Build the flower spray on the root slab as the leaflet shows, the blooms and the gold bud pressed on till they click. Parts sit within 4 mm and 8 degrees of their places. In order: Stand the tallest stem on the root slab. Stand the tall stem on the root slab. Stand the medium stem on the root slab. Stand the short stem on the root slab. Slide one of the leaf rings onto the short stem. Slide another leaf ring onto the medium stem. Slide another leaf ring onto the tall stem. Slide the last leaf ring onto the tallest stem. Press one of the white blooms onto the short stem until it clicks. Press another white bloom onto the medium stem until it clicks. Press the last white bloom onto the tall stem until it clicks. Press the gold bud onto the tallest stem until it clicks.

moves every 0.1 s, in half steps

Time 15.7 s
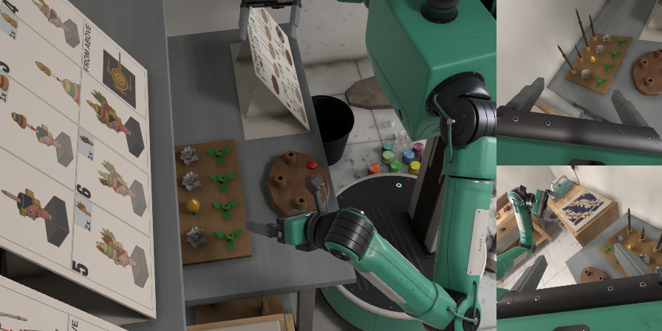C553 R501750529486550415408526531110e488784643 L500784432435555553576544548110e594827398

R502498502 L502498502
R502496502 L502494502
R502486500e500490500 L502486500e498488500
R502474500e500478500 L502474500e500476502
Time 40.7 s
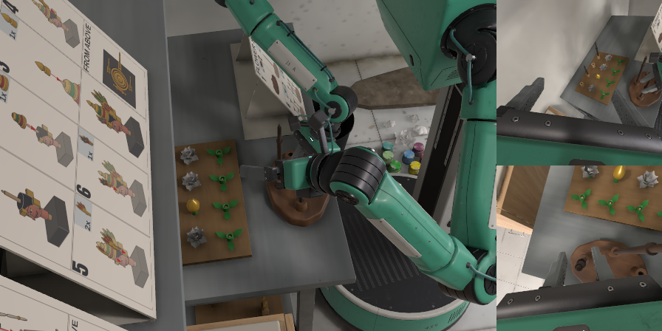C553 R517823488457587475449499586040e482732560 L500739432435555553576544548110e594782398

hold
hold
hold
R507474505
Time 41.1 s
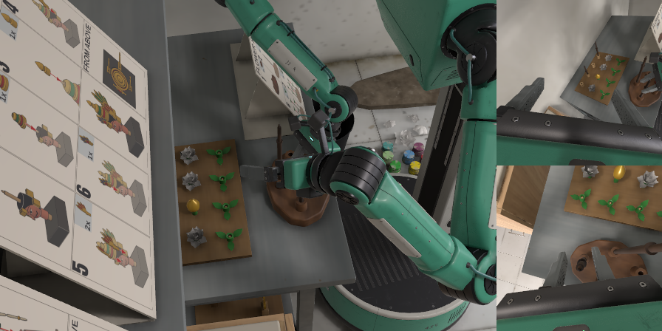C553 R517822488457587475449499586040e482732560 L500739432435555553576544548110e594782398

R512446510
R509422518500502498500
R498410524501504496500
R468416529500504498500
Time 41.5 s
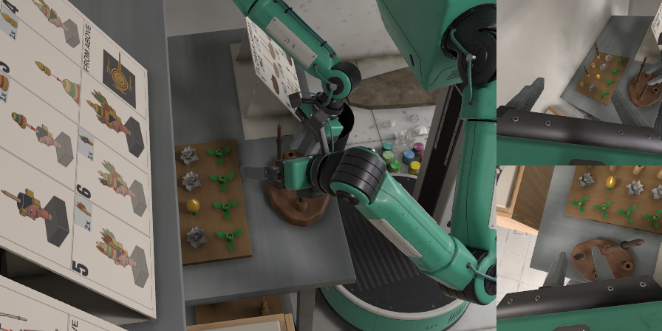C553 R517805492458588476450500587040e480722564 L500739432435555553576544548110e594782398

R437434531500504498500
R413458533501504496500
R402480535503504496500
R400498537503504496500
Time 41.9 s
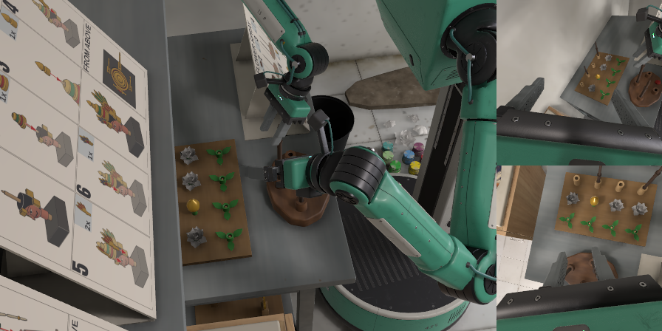C553 R498797498460589478453500588040e476712582 L500739432435555553576544548110e594782398

R402508537500504498500
R400514539500504498500
R401516541500504498500
R405522542500504498500
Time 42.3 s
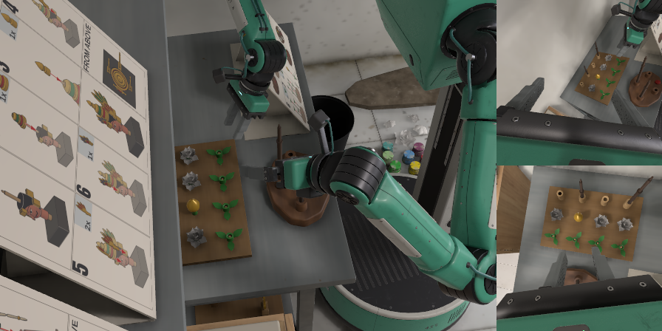C553 R476801506461590480455500589040e475712598 L500739432435555553576544548110e594782398

R407524542500504498500e502506547
R407528544503504496500e501506537
R408528546503504496500
R410532549500504498500
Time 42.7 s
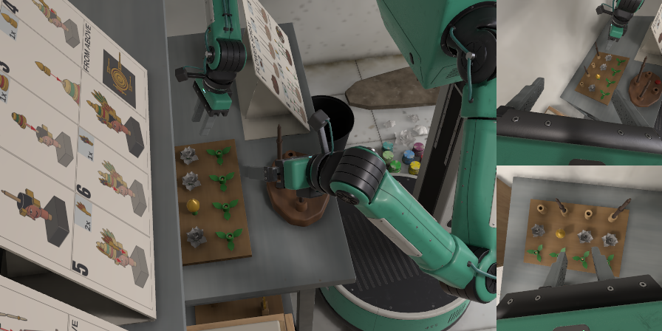C553 R455808515463591483458500591040e476714607 L500739432435555553576544548110e594781398

R412534551500504498500
R414534551500504498500
R415536552500504498500
R421538553500504498500
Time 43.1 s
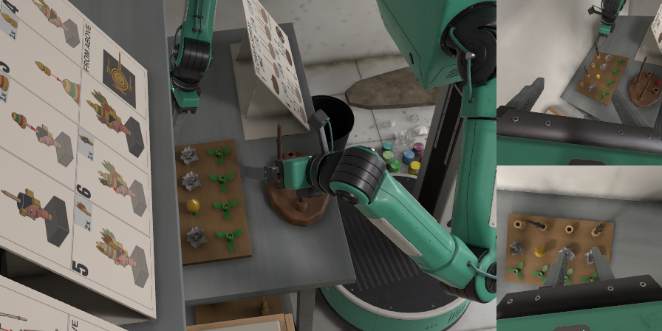C553 R436816526465592484461501592040e476719613 L500739432435555553576544548110e594781398

R428536552
R448534539
R467526527
R488512512
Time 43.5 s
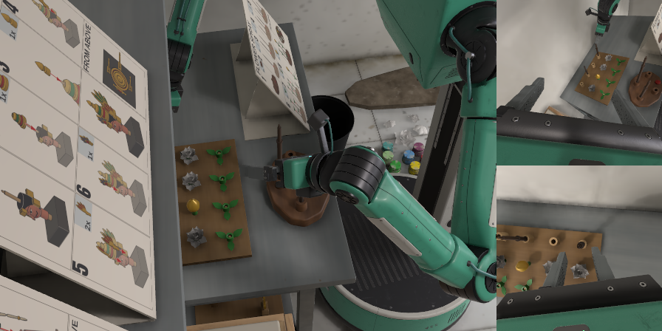C553 R425823533465592485461501592040e477724616 L500739432435555553576544548110e595781398

R497500504
Re496496487
R502498502
hold
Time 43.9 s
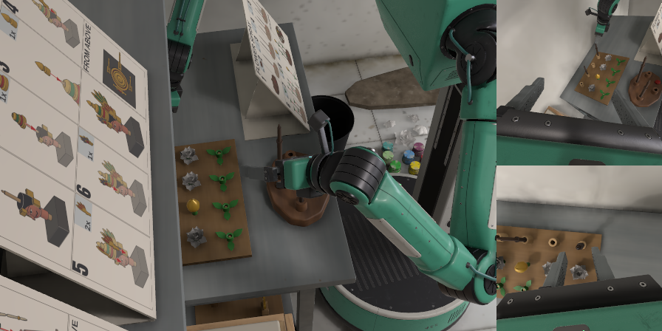C553 R425823533464592484461501592040e477723615 L500739432435555553576544548110e594782398

R502502502500500500495
R496518497
R491538494502500500488
R485552493
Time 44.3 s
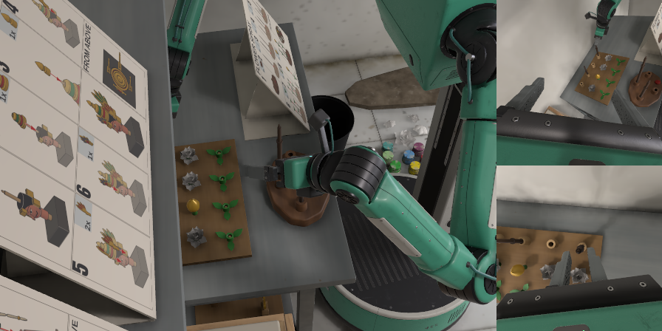C553 R423829532464592485461500592027e476726613 L500739432435555553576544548110e594782398

R481554493
R485544493500500500500
R490530498
R496514499
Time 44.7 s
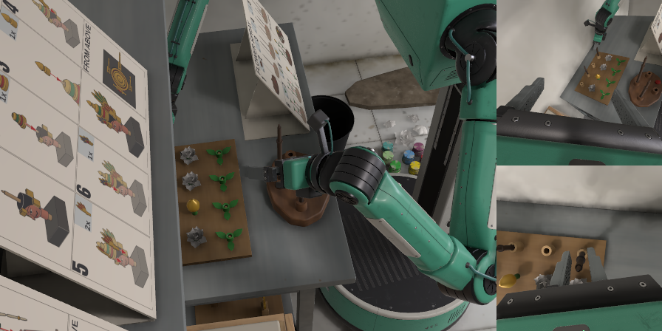C553 R420838531465593486461500592027e476734607 L500739432435555553576544548110e594782398

hold
R502498502
R502498502500500500473
hold
hold
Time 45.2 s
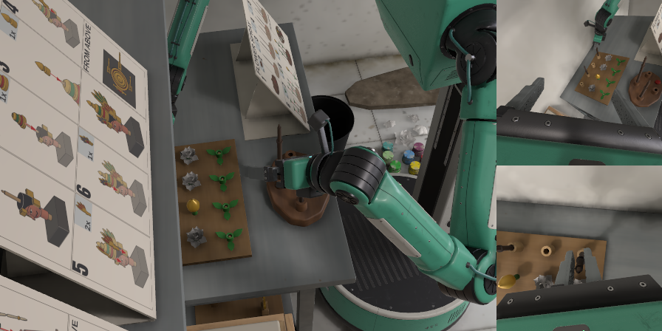C553 R420838531465592486461500592009e476734607 L500739432435555553576544548110e594782398

R502498502
hold
hold
R502478502
R504456503
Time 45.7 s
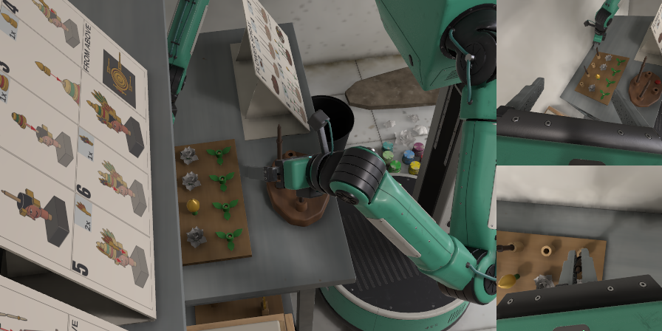C553 R420837531465592486461500592008e476733608 L500739432435555553576544548110e594782398

R508446501e498464510
R520448500500496500500
R549450497500492500500
R578460498500488498500
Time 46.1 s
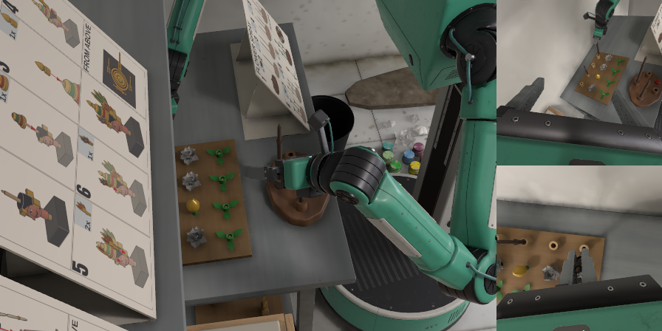C553 R425825530465592484459500591008e476725612 L500739432435555553576544548110e594782398

R596468497500486498500
R602474496500486500500
R607478495500486500500e504482521
R605482494500484498500e503482515
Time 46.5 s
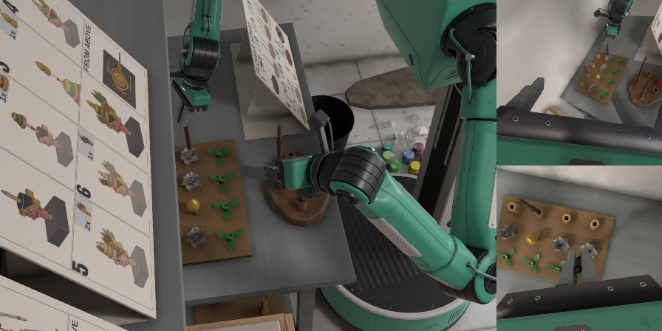C553 R446819529467592481449499586008e477720619 L500739432435555553576544548110e594781398

R604484496500484498500e503486509
R606486497500486498500
R607486495500486500500
R607488493500486500500
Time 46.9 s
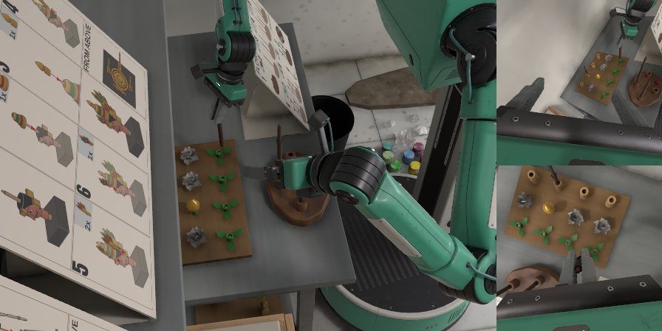C553 R469816528469592477440499580008e478718621 L500739432435555553576544548110e594782398

R609492495500486498500
R607494495500484498500
R607498495500484500500
R604502496500486500500
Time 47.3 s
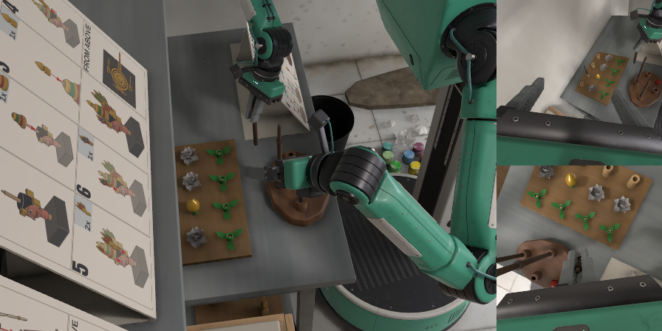C553 R492815527472593474431499572008e477721618 L500739432435555553576544548110e594782398

R600512496498488500500
R592520496498490500500
R563528499500494500500
R534530502
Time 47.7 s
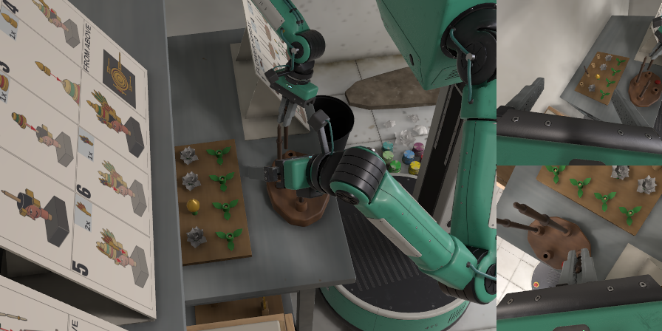C553 R511819526474592472426500567008e476730611 L500739432435555553576544548110e594782398

R514520502
R506506503
hold
R502498502
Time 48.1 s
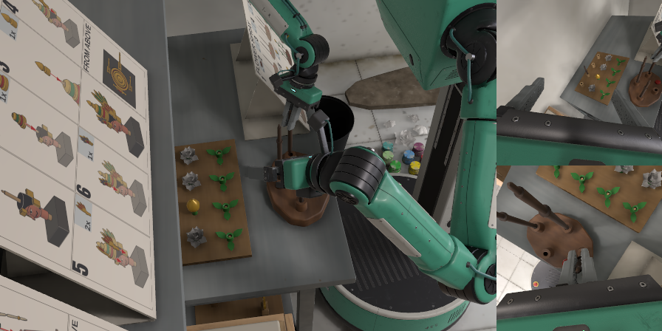C553 R512822526474592472426500567008e476732609 L500739432435555553576544548110e594782398

R502500502
R504506503500500498500
R506514501
R504518501
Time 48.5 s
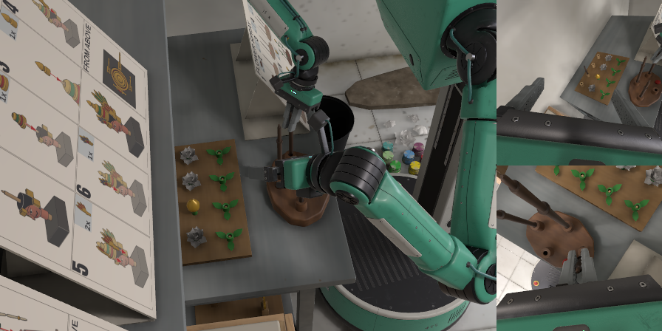C553 R513824526475593472426500567008e476733609 L500739432435555553576544548110e594782398

R502520502
R502528502
R504534503
R502530502
